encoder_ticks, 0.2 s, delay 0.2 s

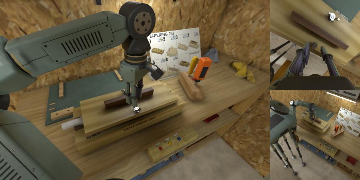R joints -40 116 58 120 52 101 59, 510 -166 176, 0 0 -100, 51 -86 0, 36. Torso joints 618. Base. Camera 232 -35 476, 69 -32 -66, -42 -91 0
1587,3365,2713,3410,2634,3202,2719,36,618,0,0,2048

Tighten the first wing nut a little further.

1588,3382,2725,3363,2637,3210,2235,36,618,0,0,2048
